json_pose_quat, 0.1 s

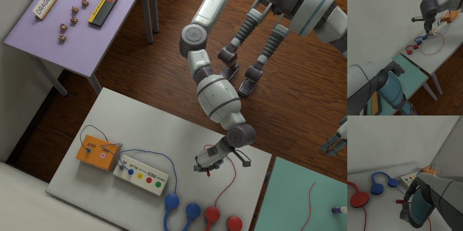R 934 222 892, 18 15 -97, 73 -69 3, 0, tips 25 43 133, 27 67 136, 9 55 79. L 531 553 1002, 0 0 -100, -100 0 0, 119, tips 21 13 152, 30 -130 154, 6 -130 154. Base. Camera 1168 222 2106, -26 -20 -94, -61 79 0
{"right": {"position": [0.934, 0.222, 0.892], "rotation": [0.034, -0.911, -0.395, -0.113], "gripper": 0.000, "thumb": [0.025, 0.043, 0.133], "index": [0.027, 0.067, 0.136], "middle": [0.009, 0.055, 0.079]}, "left": {"position": [0.531, 0.553, 1.002], "rotation": [0.000, 0.707, -0.707, 0.000], "gripper": 0.119, "thumb": [0.021, 0.013, 0.152], "index": [0.030, -0.130, 0.154], "middle": [0.006, -0.130, 0.154]}, "base": [0.000, 0.000, 0.000]}

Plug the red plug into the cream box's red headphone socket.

{"right": {"position": [0.955, 0.204, 0.892], "rotation": [0.014, -0.867, -0.495, -0.054], "thumb": [0.027, 0.053, 0.129], "index": [0.030, 0.058, 0.131], "middle": [0.009, 0.055, 0.078]}}
